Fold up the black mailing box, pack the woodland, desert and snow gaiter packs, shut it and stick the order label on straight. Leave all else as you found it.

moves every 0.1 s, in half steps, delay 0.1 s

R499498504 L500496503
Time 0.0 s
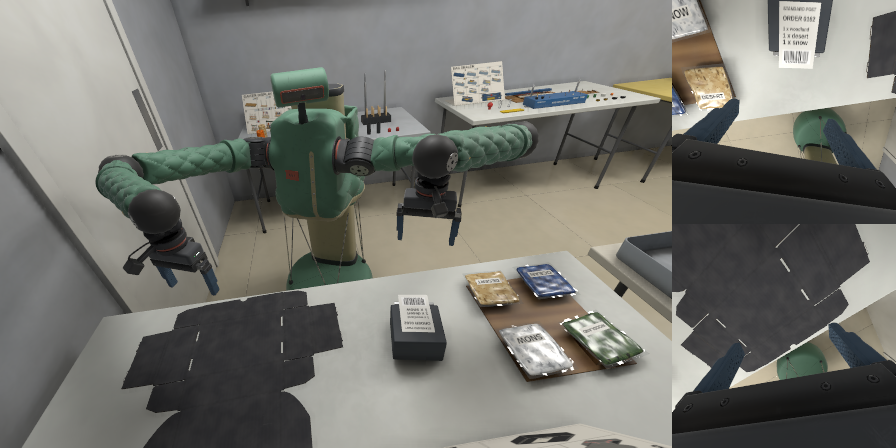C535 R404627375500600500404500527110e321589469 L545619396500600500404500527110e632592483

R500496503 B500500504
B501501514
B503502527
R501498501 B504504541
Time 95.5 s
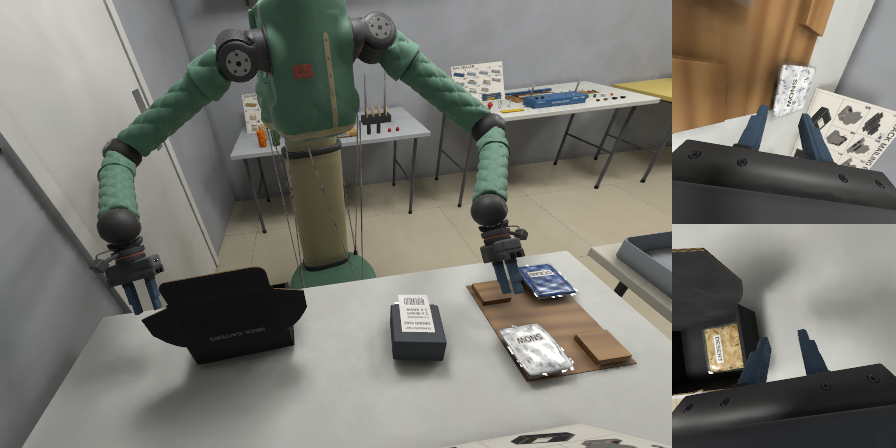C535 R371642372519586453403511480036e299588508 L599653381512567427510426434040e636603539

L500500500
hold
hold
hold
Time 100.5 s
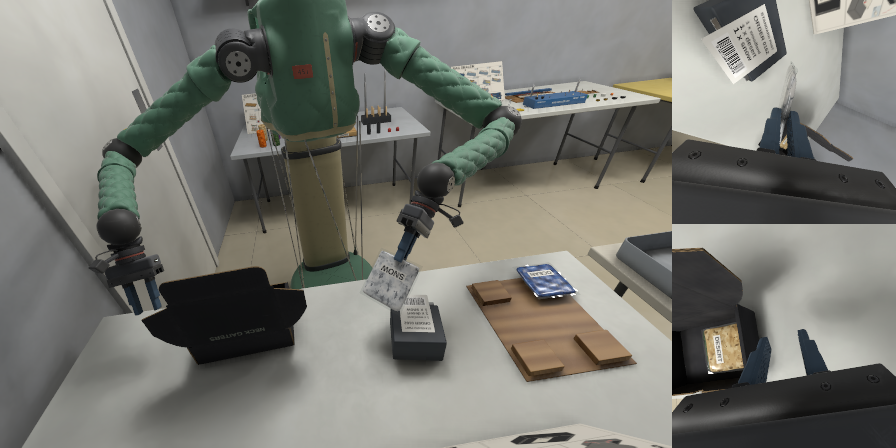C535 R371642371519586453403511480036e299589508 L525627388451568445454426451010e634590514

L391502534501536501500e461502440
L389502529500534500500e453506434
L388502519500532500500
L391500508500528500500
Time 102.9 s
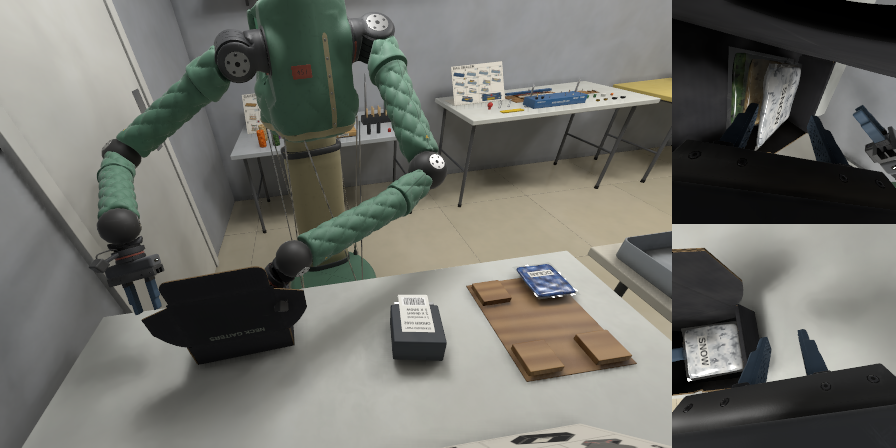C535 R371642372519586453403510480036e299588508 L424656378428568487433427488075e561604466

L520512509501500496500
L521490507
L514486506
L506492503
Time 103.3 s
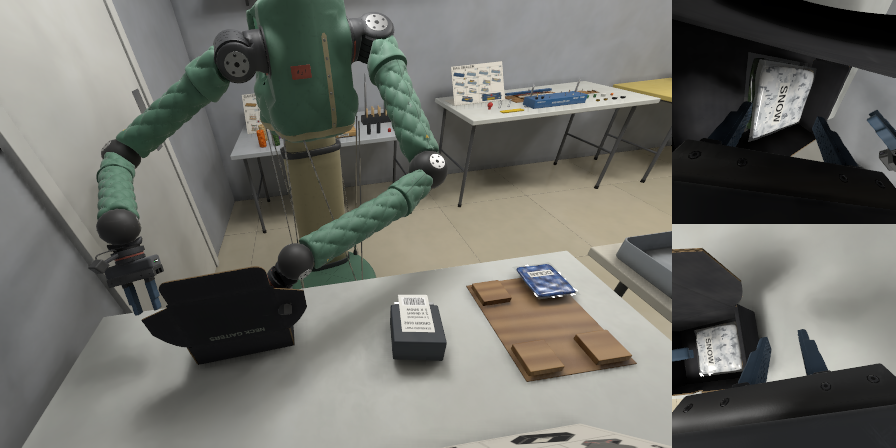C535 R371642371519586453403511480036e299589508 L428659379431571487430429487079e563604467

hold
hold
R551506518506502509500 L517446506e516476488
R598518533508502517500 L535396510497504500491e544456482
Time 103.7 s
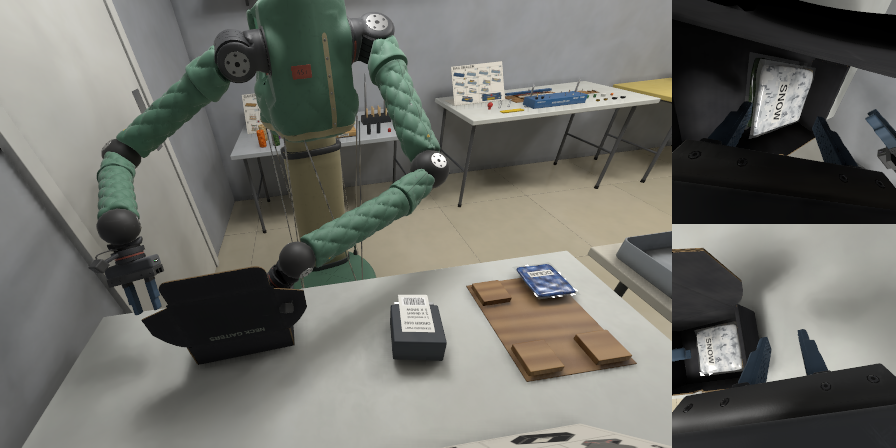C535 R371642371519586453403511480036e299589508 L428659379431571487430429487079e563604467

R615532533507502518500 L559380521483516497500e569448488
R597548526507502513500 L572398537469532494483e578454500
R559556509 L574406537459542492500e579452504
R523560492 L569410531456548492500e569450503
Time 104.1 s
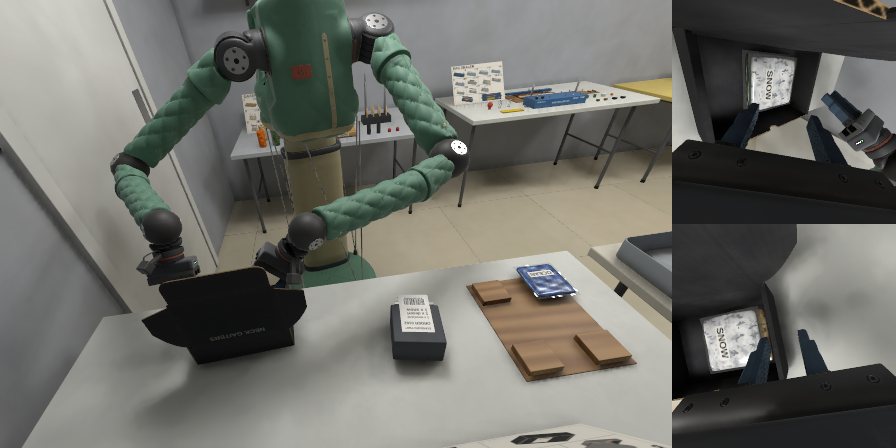C535 R391650377508590458402501482036e309600500 L439638383431571487428431504062e579594466

R505562482 L554412515455548491500e550450497
R503556483500500500464 L540412498453548492500e533448488
R503532489 L527414485453550492500
L523412478453550489497
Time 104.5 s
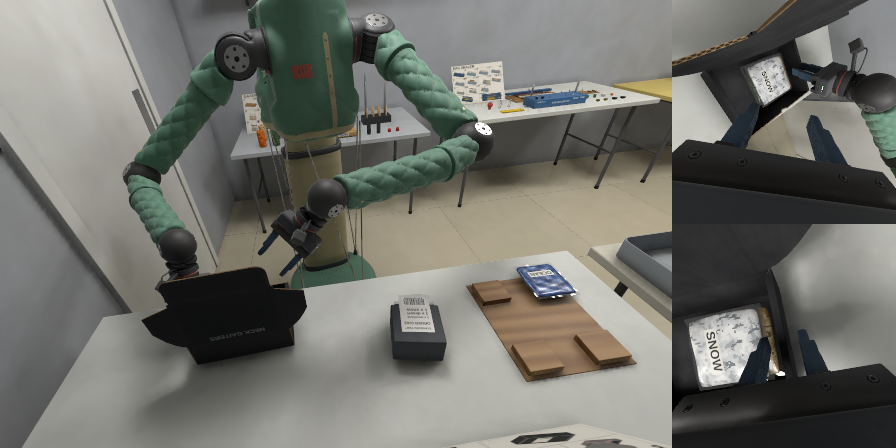C535 R395663374508591459402500482036e315607498 L451620386431571487433444549062e593583466

L517412475455546491500
L512412469453546492500
L489426455456546492500
L463440439459542492500
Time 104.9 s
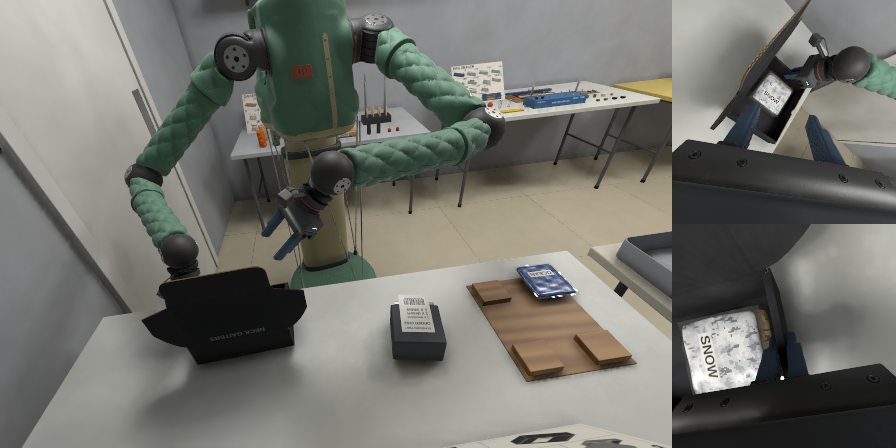C535 R395665373508591459402500482009e316608498 L455602380431571487455472585059e595572462

L433460425465536492500e408468442
L425478425472528494500e395476443
L448488452483516497500e424490465
L483496486
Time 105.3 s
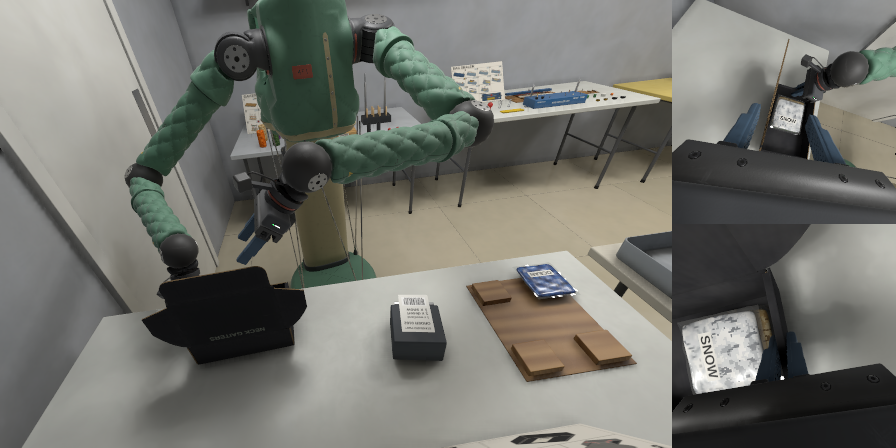C535 R395665373508591459402500482009e316608498 L444593366431571488478495597059e579565451

hold
hold
hold
hold
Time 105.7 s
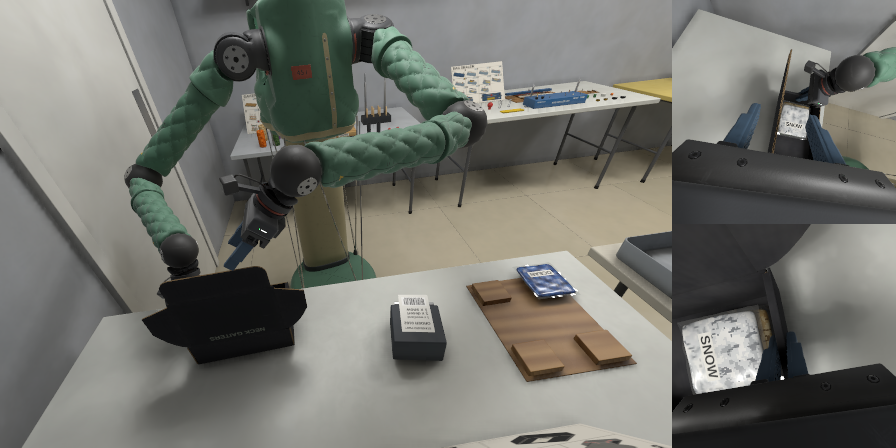C535 R395665373508591459402500482009e316608498 L440593362431571487482500598059e576565450

R496496501 L497498503
L497496503
hold
hold
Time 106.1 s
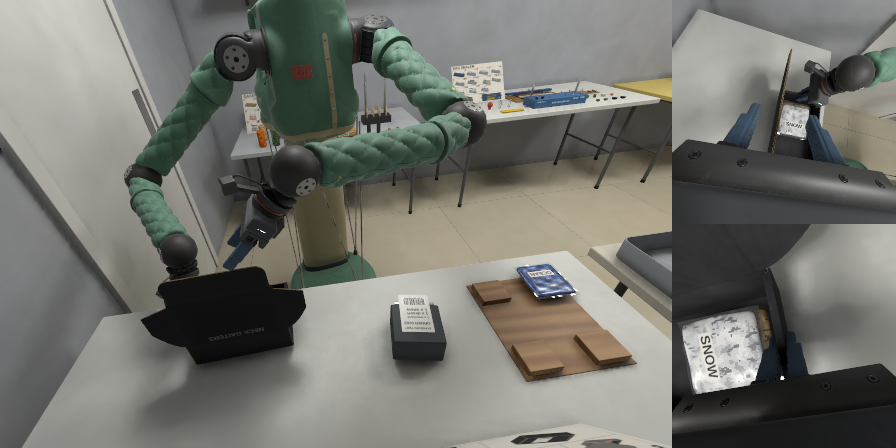C535 R394665373508591459402500482009e316608498 L439593362431571487482500598059e576565449

hold
Re520522500
R501496501e535544513
Re549560522
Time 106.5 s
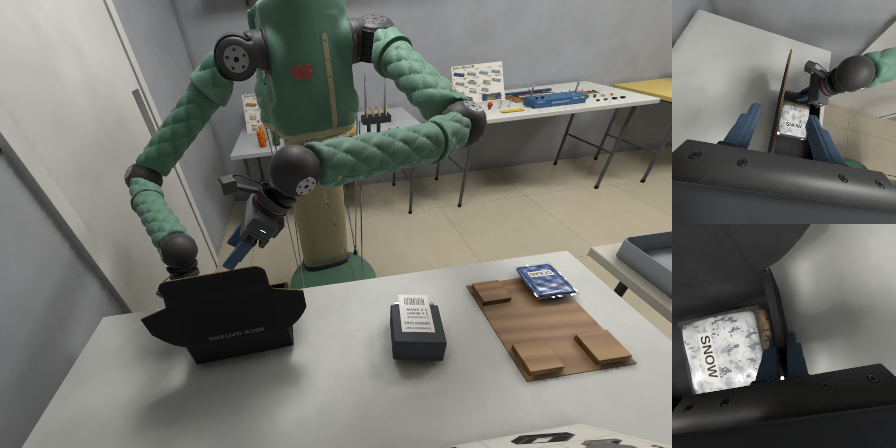C535 R395664373507591459402500482009e317609499 L440593362431571487482500598059e576565450

Re555562522
Re559562521
Re561560519
Re565558518
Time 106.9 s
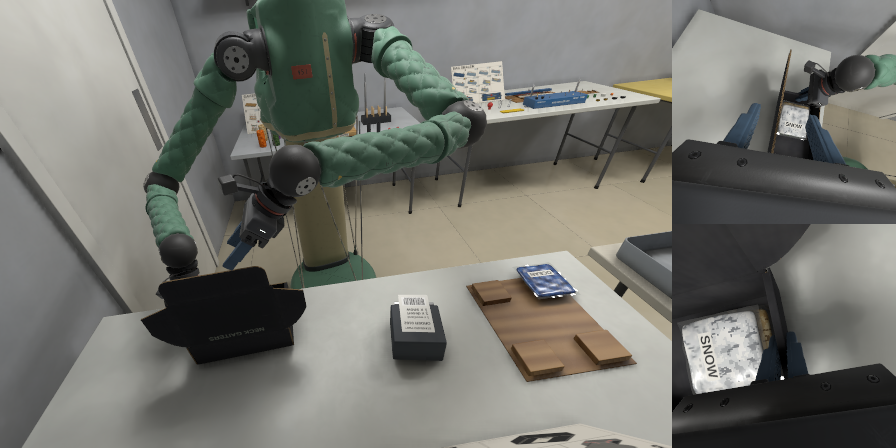C535 R395665373508591459402500482009e326621505 L440593362431571487482500598059e576565450

Re566556517
Re569554514
Re571552512
Re573550510
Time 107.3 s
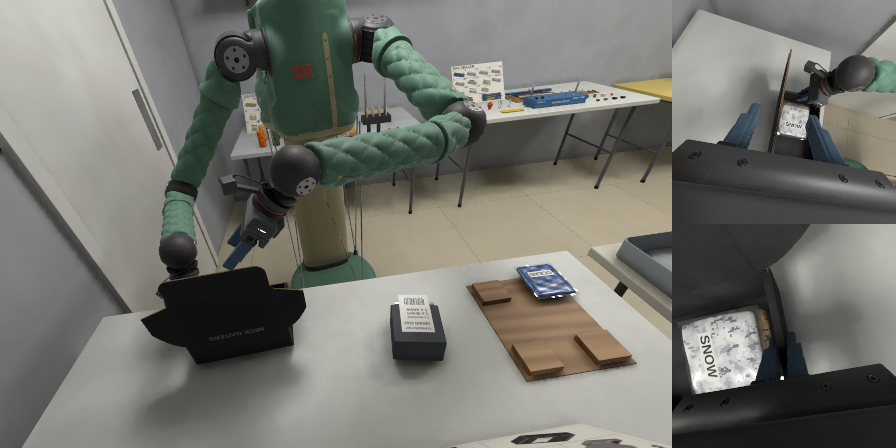C535 R395665373508591459402500482009e339632510 L440593362431571487482500598059e576565449

Re573546507
Re576542504
Re579538504
Re581536503
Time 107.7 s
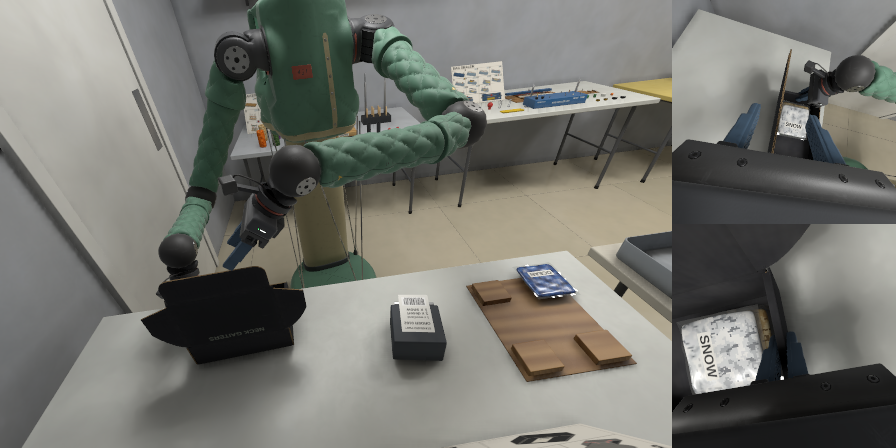C535 R394665373508591459402500482009e353642514 L440593362431571487482500598059e576565449

Re581534500
Re568528495
hold
hold
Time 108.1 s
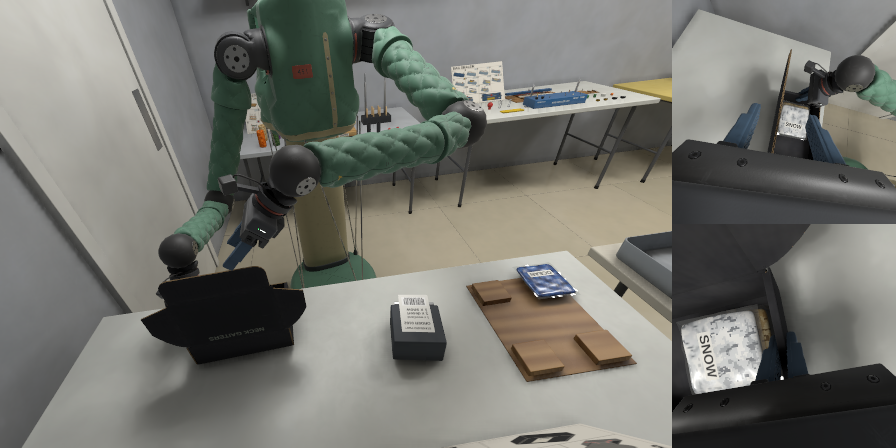C535 R395665373508591459402500482009e369649516 L440593362431571487482500598059e575565449

hold
hold
hold
L501524501
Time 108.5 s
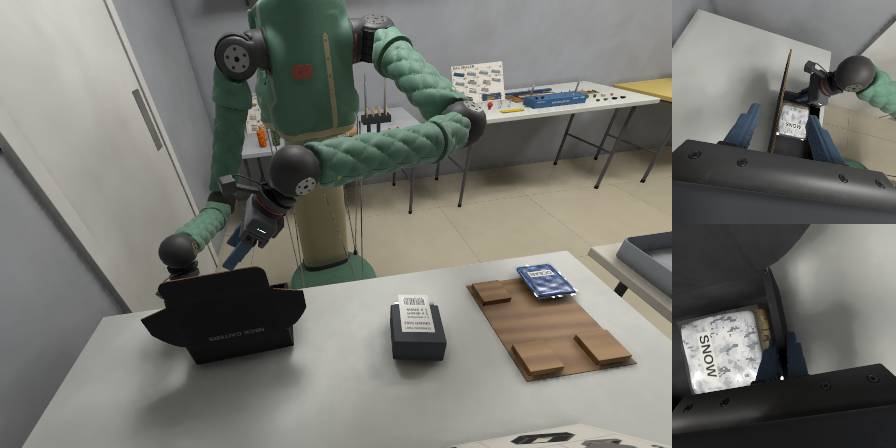C535 R394665373508591459402500482009e370649516 L439593362431571487482500598059e575565449

L501554499501500501500
L501568499
L501560499503500500500
L501538501
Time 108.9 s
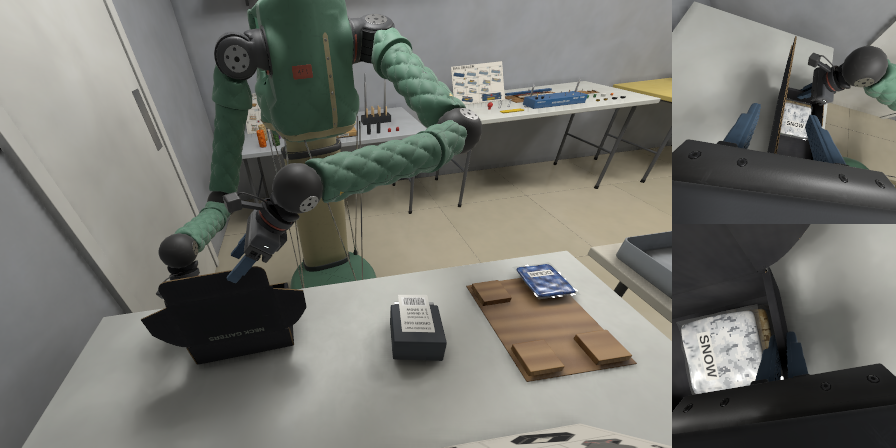C535 R395665373508591459402500482009e370649516 L440602361430571488482499598059e574570451

hold
hold
L501494504499500501460
L500496503499500501460
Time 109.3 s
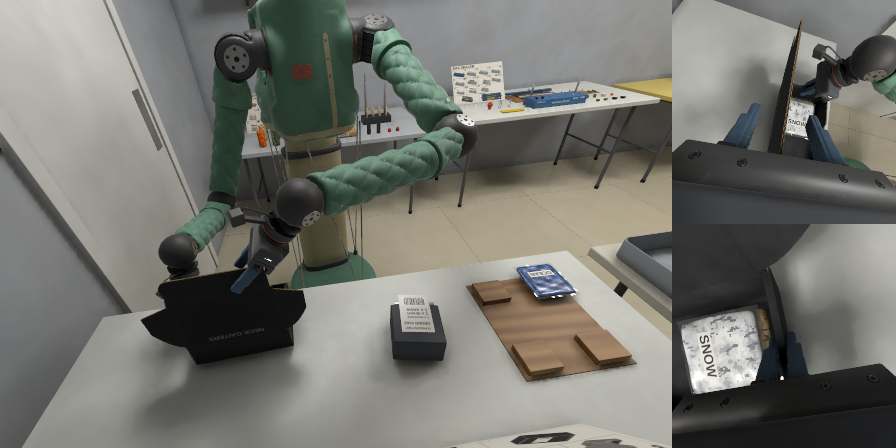C535 R395665373508591459402500482009e370649516 L439607361430571489482498598059e573573452

L500498503500500500460
L501498504500500500460
L503496503e492494494
Le490492493
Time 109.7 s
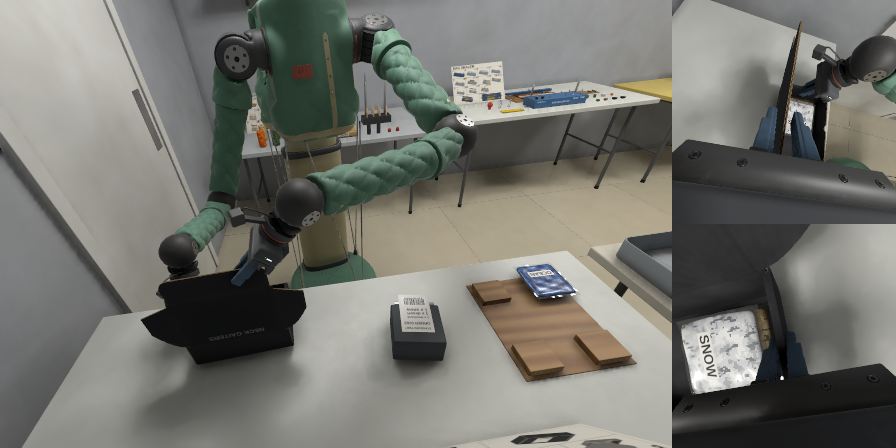C535 R395665373508591459402500482009e370649516 L439607361430571489482498598019e573573452

hold
hold
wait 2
L501496504497500500500
L500496506485500496500
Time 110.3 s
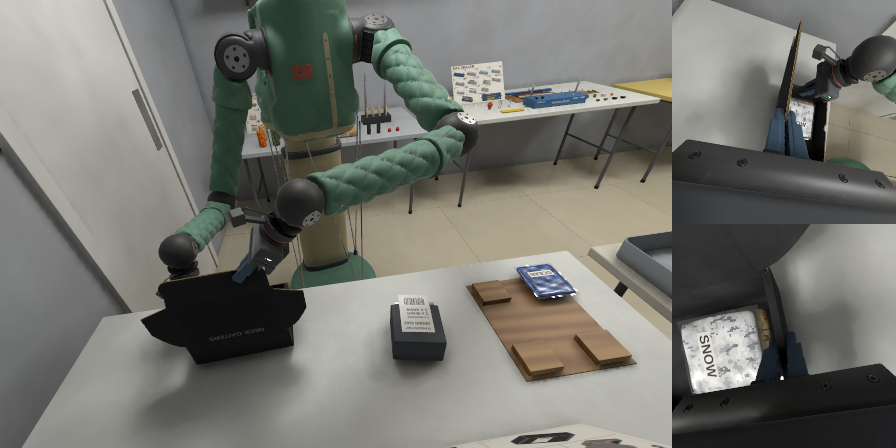C535 R395665373508591459402500482009e370649516 L439607361430571489482498598002e573572451

L500498506469500494500
L501498507463500494500
L501500507462500492500
L501502507462498492500
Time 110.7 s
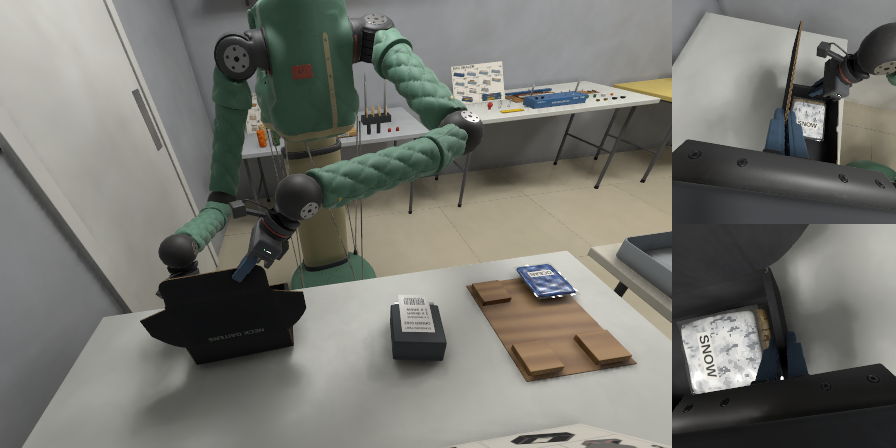C535 R395665373507591459402500482009e370649516 L439607362432570477483516597002e577572453

L501504507461498491500
L500506506461498491500
L501508504461498491500
L501508504460500494500
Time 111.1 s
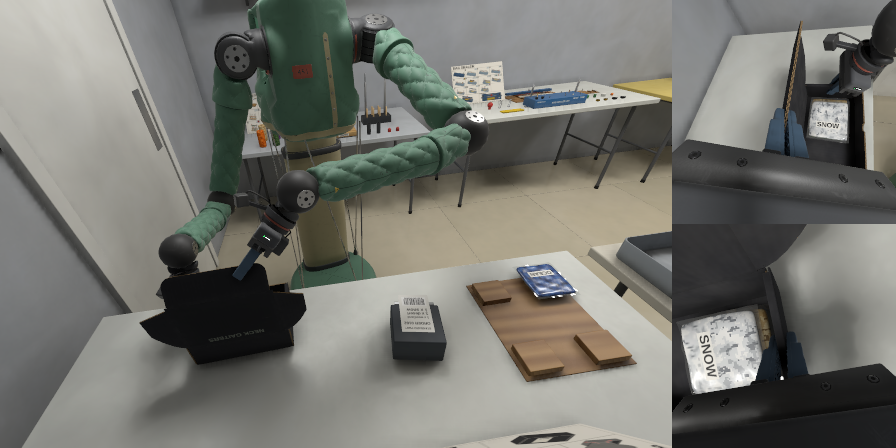C535 R395665373508591459402500483009e370649516 L439608363436564458484543589002e581573455

L501510504460500494500
L501510504462500492500
L501512504462500492500
L501514504460500494500
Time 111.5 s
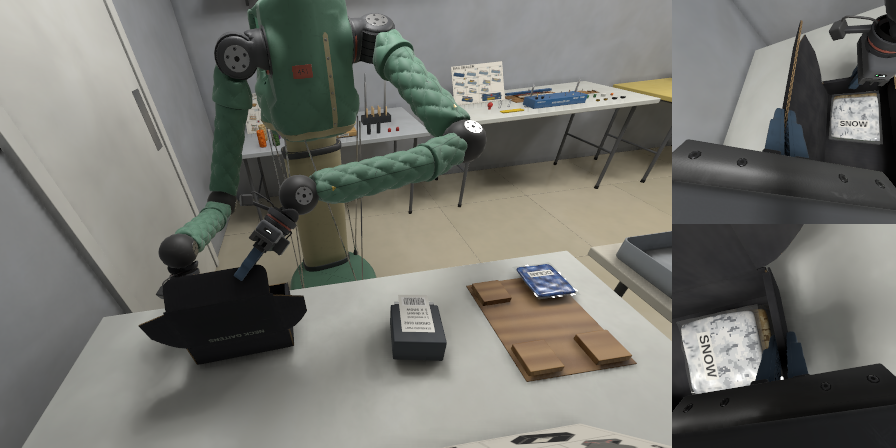C535 R395665373507591459402500483009e370649515 L439610364439553441487566574002e582581459

L501514504460500494500
L500516503462500492500
L501516501463500494500
L503518500463500494500
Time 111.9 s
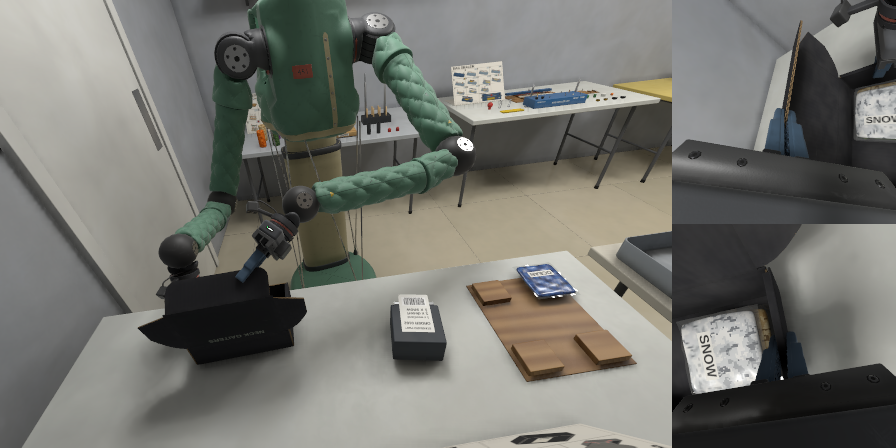C535 R395665373508591459402500483009e370649515 L439613364441537428491585552002e580596467

R500496503497498500500 L503518500463500494500
L503520500465500492500
L501520501466498494510
R500494503 L503524503479498495508
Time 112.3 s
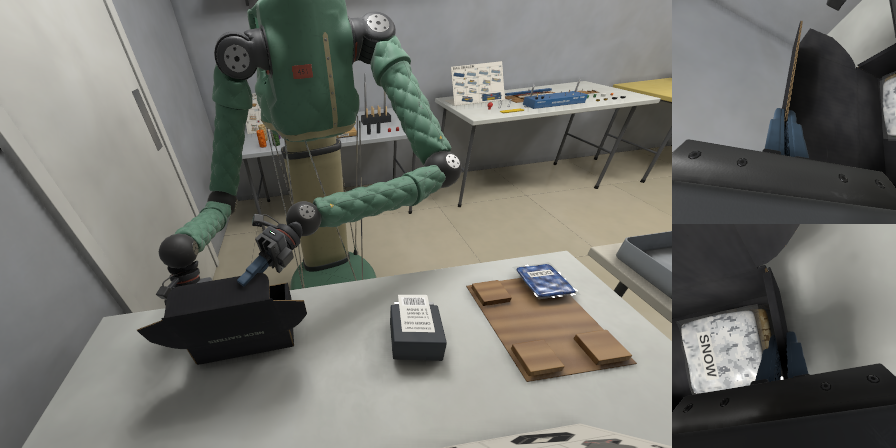C535 R395665373508591459402500483009e370649515 L439616364442519420495597526002e575612478

L501530507494498497516
L501534507
L501534507503500500514
L501534504
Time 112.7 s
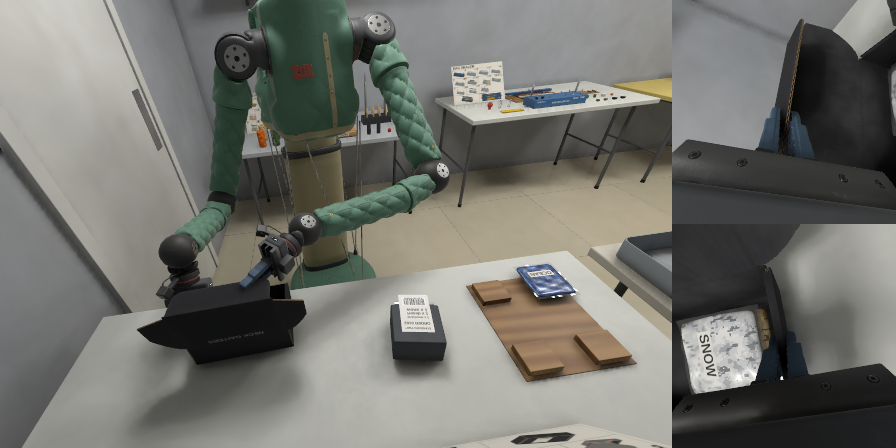C535 R395665373508591459402500483009e370649515 L439621365443511419497599516017e571621486

L501532504503498500503
L501532501
L503530497
L503522500503500500500
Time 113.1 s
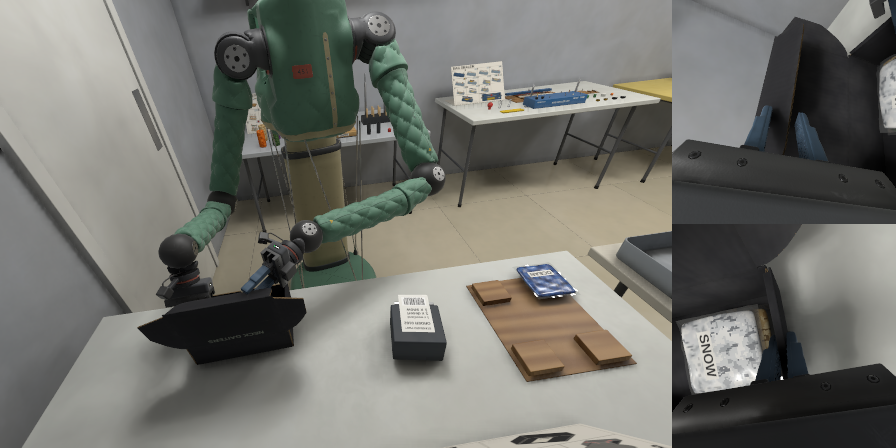C535 R395665373508591459402500482009e370649515 L439628365443511419497599516031e568624489

L503508503504500501500
L500492511510500502503
L497482523516500502507
L497474528520500503500
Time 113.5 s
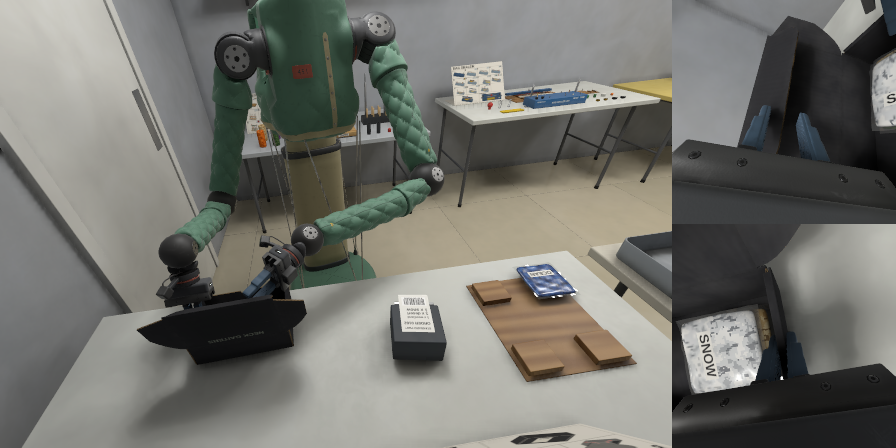C535 R395665373508591459402500482009e370649515 L439630366443514419497598519034e569624489

L497474525521500505504
L497472523524500505500
L497472523525500503507
L497470520527500505500
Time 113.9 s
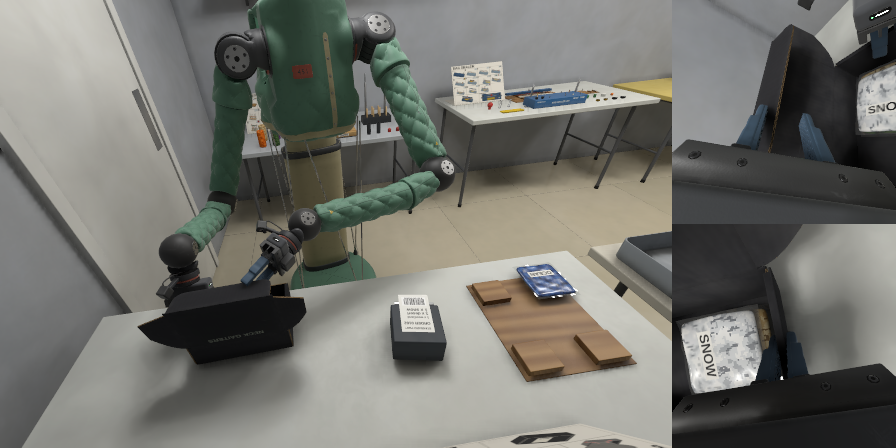C535 R395665373507591459402500482009e370649516 L438625371442524422494594533042e575616483

L497472517527500505500e519440454
L500482511517500503500
hold
L501498504
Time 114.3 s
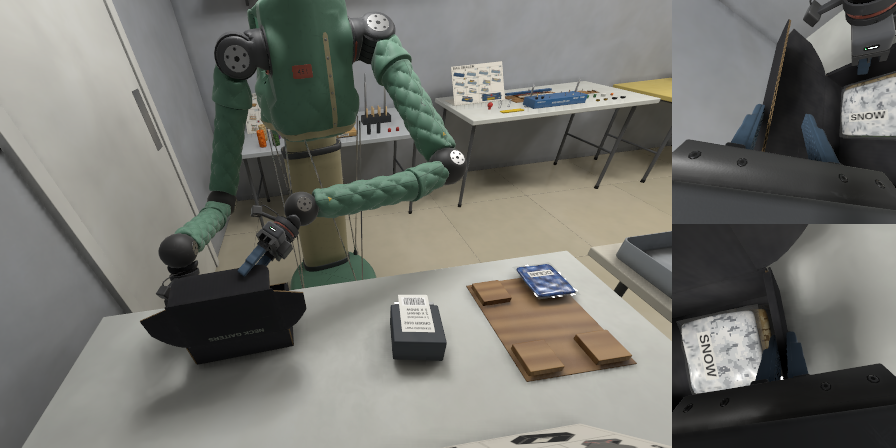C535 R395665373508591459402500482009e370649516 L437620374442535426491587548049e579606475

hold
hold
hold
L503496503
hold
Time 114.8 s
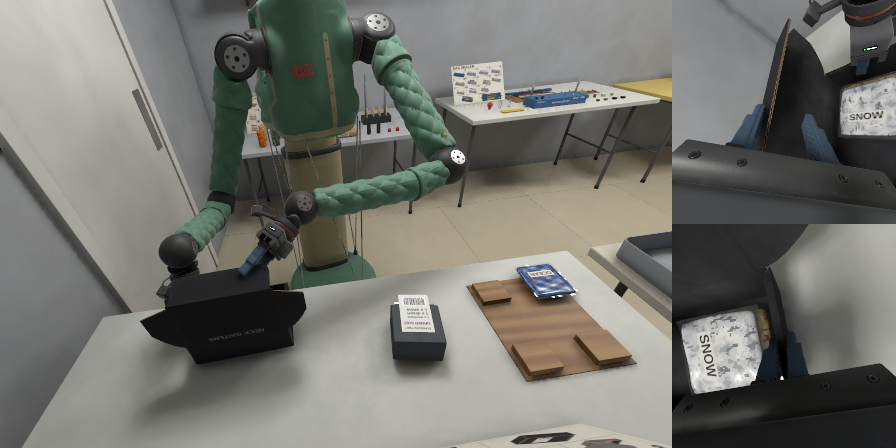C535 R395665373508591459402500482009e370649516 L437620374442535427491587549049e579606475

L503496503
hold
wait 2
R500496503500500500521
hold
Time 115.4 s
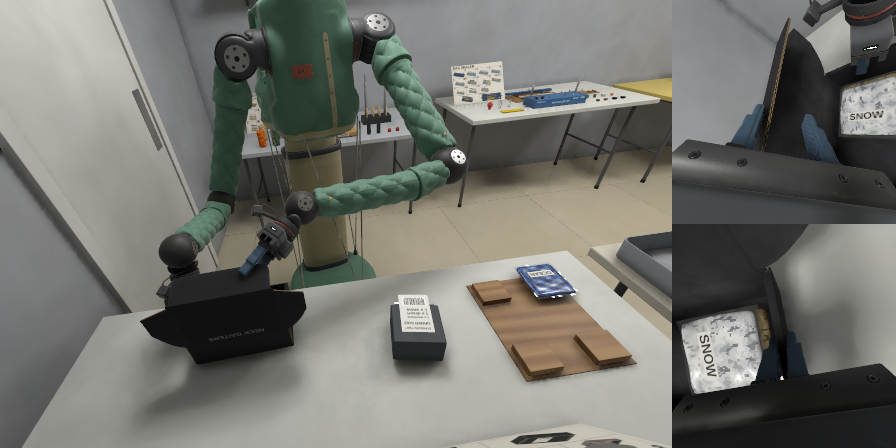C535 R395665373508591459402500482009e370649516 L437620374442535427491587549049e580606475

hold
hold
R497468511500498500500 L517486520503500500500
R490420527500494500500e480492491 L544470552504500499500
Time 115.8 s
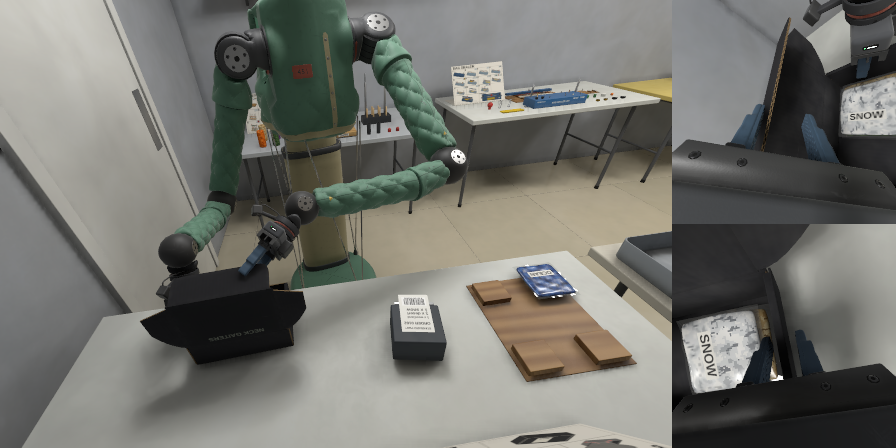C535 R394664373508591459402500482030e370649516 L437620374442535427491587549049e580606475

R477394528499478499506e454480481 L570458558516498499500
R462404509499452499500e419460462 L581456538537494498500
R449422488500436500507e400444446 L582458513551492495500
R444430479501432499500e401434438 L582462501558492494500
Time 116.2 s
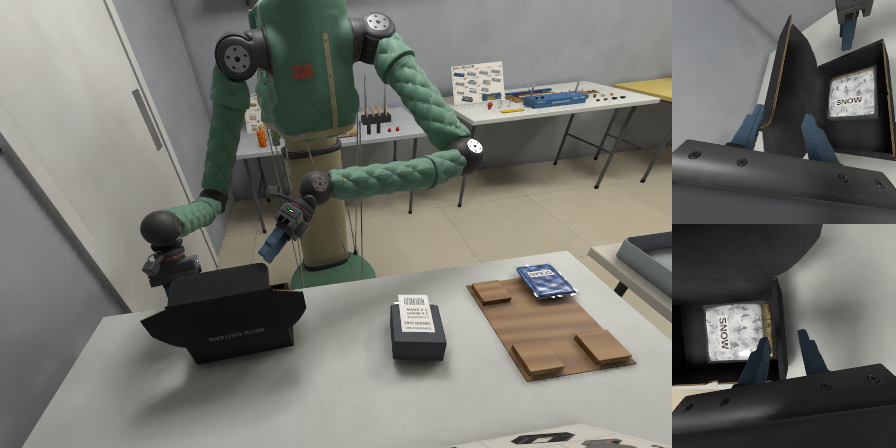C535 R390647377515590460406500465036e359645514 L450613383444545431490579560049e594597476

R445432478501430499505e409432435 L579470496561492494500
R449430479500430497500e420428432 L574476490561492494500
R462432475500432497503e438430424 L561494480558492494500
R475438468500432500500e453430412 L546514464558492494500
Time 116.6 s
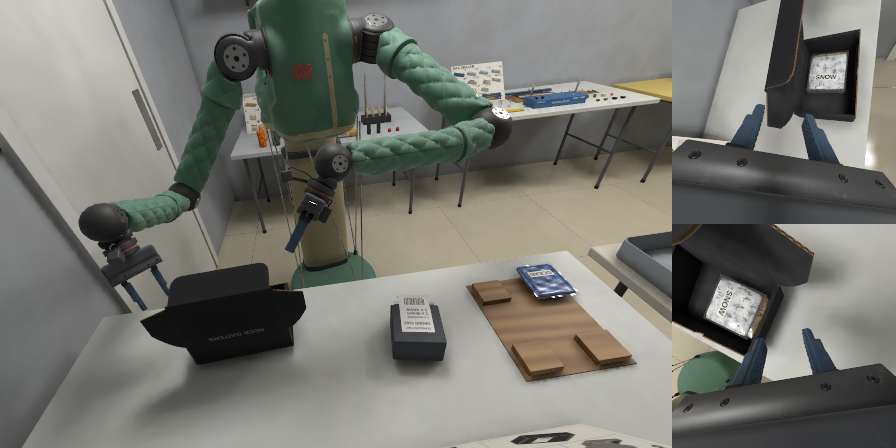C535 R378633372533590473436501423047e339630502 L466608382450573453488548587049e604574469

R495448455500430500500e464428396 L531538448561490494500e439484451
R514458442500432497500e455404388 L521552435559490495500e416500448
R524462435500434497500e454386383 L512548449547494497500
R524466438500438500500e489406385 L506518477521498496500
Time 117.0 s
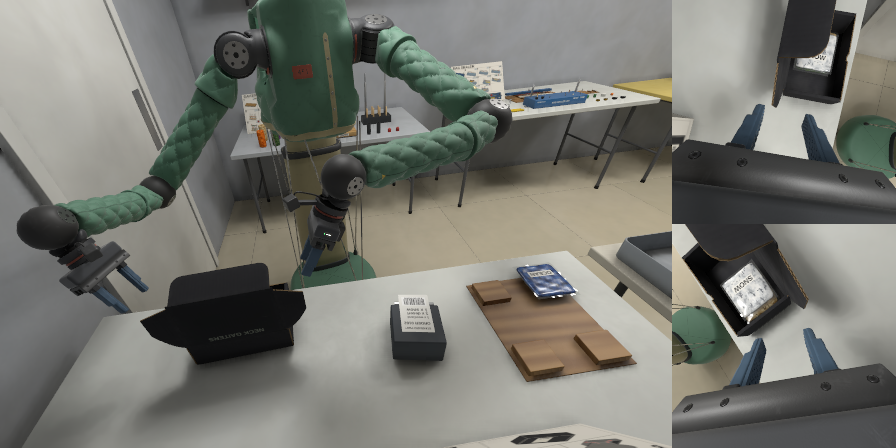C535 R376624364542590491476502403050e329614483 L473613373455587481484513598049e595569460

R523470452500448500500e524446399
R519476476499470499500
hold
hold
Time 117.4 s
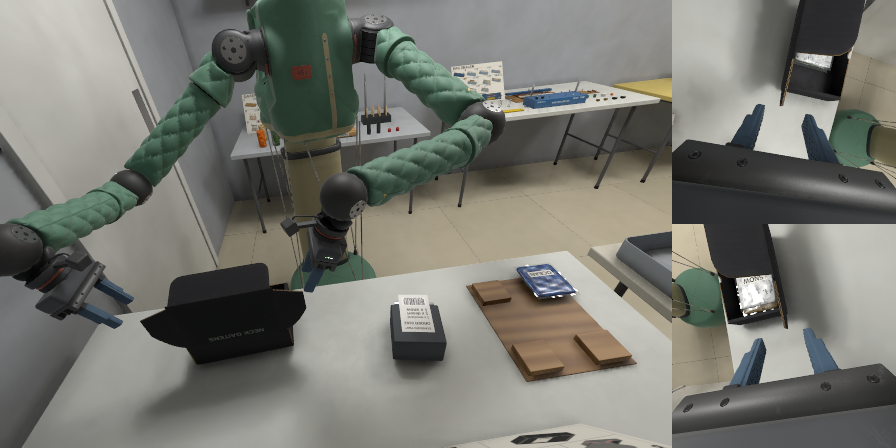C535 R380618351543590510518502402050e327600466 L474618368457590494482498598049e591568458

L499498501
hold
R503498500
R506498500 L503498500
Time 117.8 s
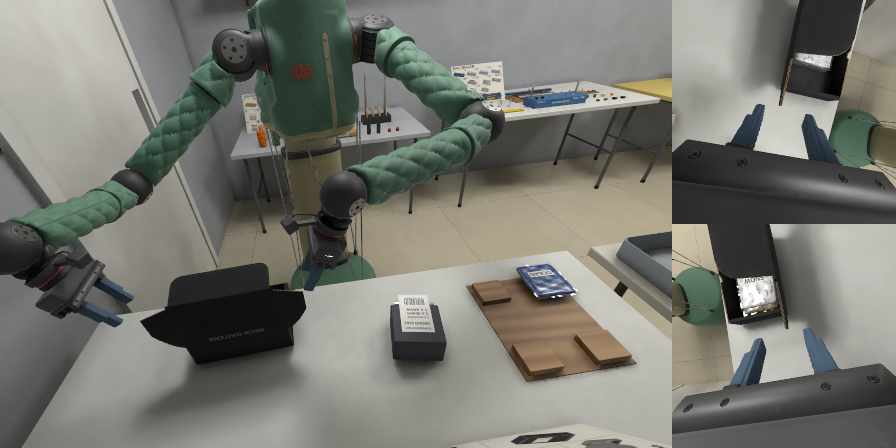C535 R380618351543590510518502402050e327600465 L474618368457590494482498598049e591568458

R506498503 L504498501
L503498503
hold
hold
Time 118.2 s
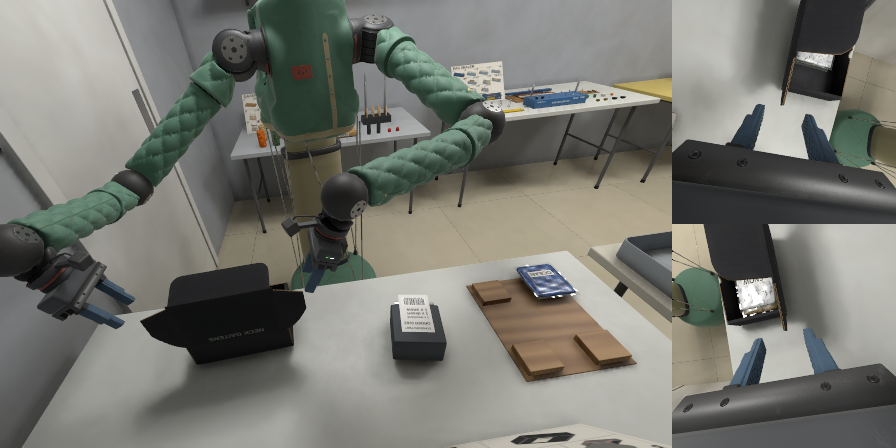C535 R381618351543590510518502402050e328600465 L474618367457590494482498598049e591568458

R501496501
R507508502e507494487 L496508501
R517530506e494486491 L486528500501500501500
R525546509e501498496 L476546501
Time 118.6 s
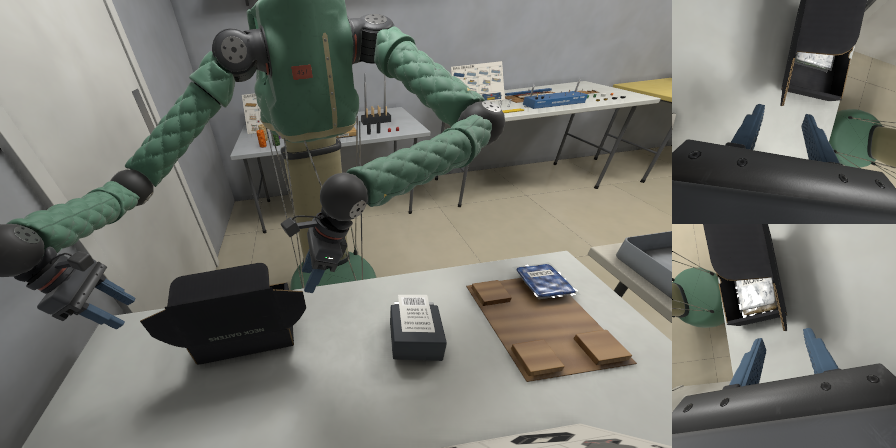C535 R381619351543590510518502402050e327599465 L474619367457590494482498598049e591568458

R527554510501502501500 L472554500
R522544509 L479542498
R511518506500500500500 L492518500
L501502504
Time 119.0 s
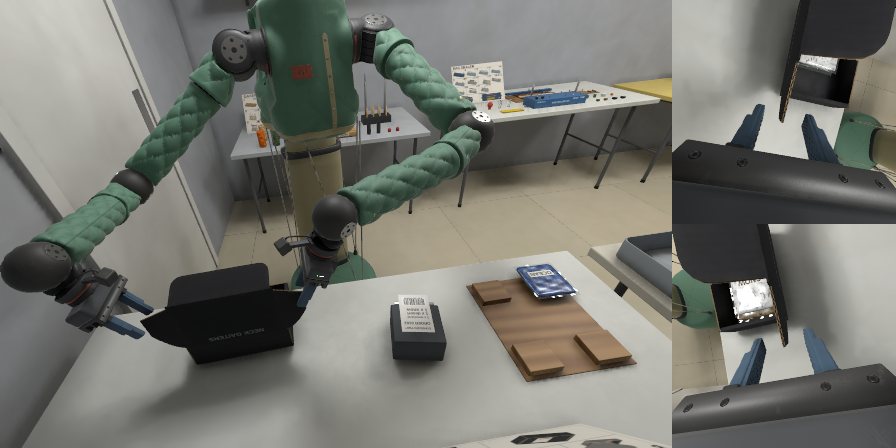C535 R386630352543590510517503402050e327601467 L468630366457590495482497598049e585574457

R503494503
R500496503500500500460 L501496504500500500460
R500496503500500500460 L501496501500500500460
R501496501500500500460 L501498501500500500460
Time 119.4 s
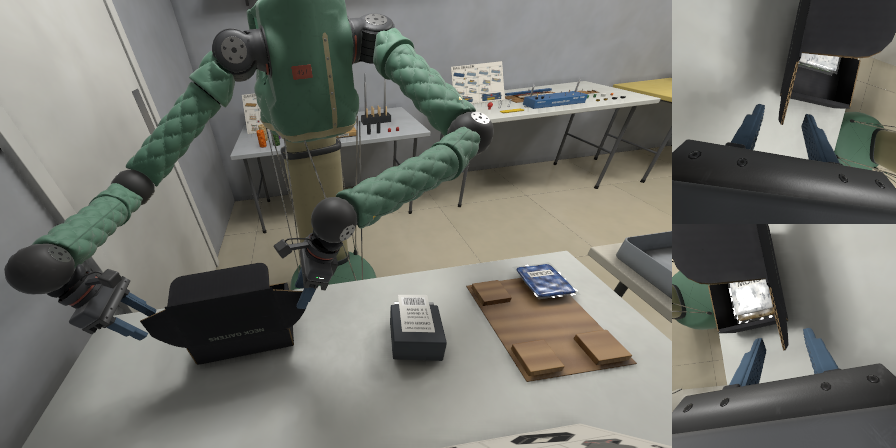C535 R387630352543590510518503402050e327601467 L468630367457590494482498598049e585574457

R501496501500500500464 L501498501500500500467
L500496503
hold
hold
